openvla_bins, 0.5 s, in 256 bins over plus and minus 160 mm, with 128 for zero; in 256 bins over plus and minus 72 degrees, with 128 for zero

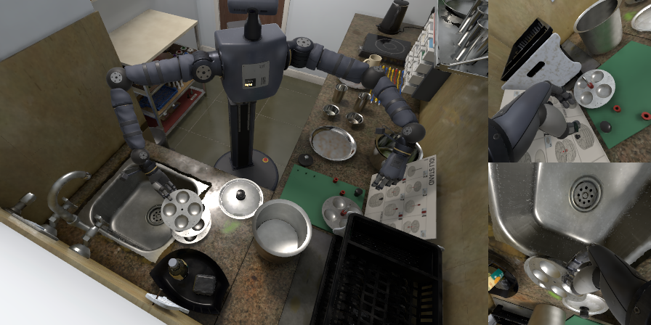R -321 158 1061, 72 67 -19, -18 44 88, 0, tips 18 40 123, 21 51 125, 8 50 123, -12 47 120, -27 53 108. L 540 74 983, -1 59 81, 50 -70 51, 34, tips 15 -22 125, 24 -71 125, 7 -71 125, -10 -40 66, -21 -39 60. Base. Camera 1028, 1 -59 -81

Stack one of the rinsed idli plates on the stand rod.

124 114 114 113 140 119 1 127 130 126 128 129 129 128 129 129 128 128 129 128 128 128 128 128 128 128 128 128 90 128 128 128 128 128 128 128 128 128 128 128 128 128 128 128 128 128 128
